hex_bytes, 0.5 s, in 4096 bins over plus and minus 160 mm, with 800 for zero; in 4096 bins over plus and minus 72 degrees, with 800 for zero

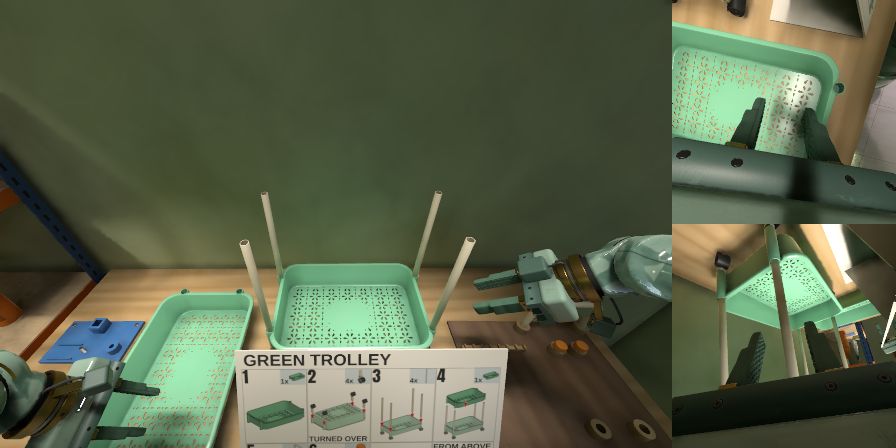R 268 389 286, -64 71 30, -41 1 -91, 46. L -320 501 141, 38 90 19, 3 20 -98, 42. Base. Head 0 38. Camera 1457, 0 61 79, 100 0 0

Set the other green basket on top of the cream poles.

8008008008008008009595FFB719738416778379E2800800800800800
